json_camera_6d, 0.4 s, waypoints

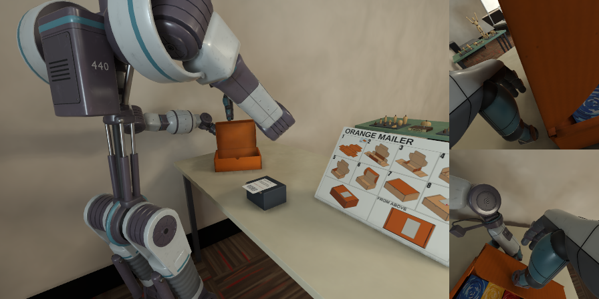R 27 -186 1316, 8 97 23, 3 -23 97, 59, tips 22 19 153, 30 98 155, 6 98 154. L 33 14 1431, 22 97 13, -98 22 3, 80, tips 22 -8 153, 30 -108 154, 6 -108 154. Base. Camera 481, -9 -95 -29
{"right": {"position": [0.027, -0.186, 1.316], "rotation": [-0.996, 0.070, 0.049, 0.032, -0.235, 0.972], "gripper": 0.059, "thumb": [0.022, 0.019, 0.153], "index": [0.030, 0.098, 0.155], "middle": [0.006, 0.098, 0.154]}, "left": {"position": [0.033, 0.014, 1.431], "rotation": [0.004, 0.131, -0.991, -0.975, 0.219, 0.025], "gripper": 0.080, "thumb": [0.022, -0.008, 0.153], "index": [0.030, -0.108, 0.154], "middle": [0.006, -0.108, 0.154]}, "base": [0.000, 0.000, 0.000]}

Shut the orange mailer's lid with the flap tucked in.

{"right": {"position": [0.029, -0.152, 1.304], "rotation": [-0.996, 0.073, 0.051, 0.037, -0.180, 0.983], "gripper": 0.045, "thumb": [0.022, 0.031, 0.152], "index": [0.030, 0.090, 0.154], "middle": [0.006, 0.094, 0.153]}, "left": {"position": [0.033, 0.015, 1.429], "rotation": [0.004, 0.131, -0.991, -0.976, 0.219, 0.025], "gripper": 0.080, "thumb": [0.022, -0.008, 0.153], "index": [0.030, -0.108, 0.154], "middle": [0.006, -0.109, 0.155]}, "base": [0.000, 0.000, 0.000]}
